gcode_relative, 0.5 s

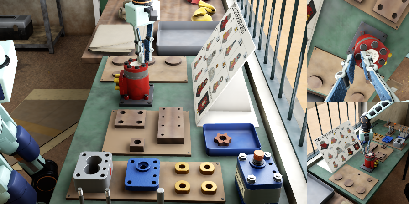R 516 58 970, 0 1 -100, -89 -45 0, 17. Base. Camera 314 -1095 1527, 16 83 -53, 98 -21 -2

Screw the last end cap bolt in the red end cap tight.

G91 G1 X0.0 Y0.0 Z0.0 A-0.1 B0.4 C-28.6 S18.6
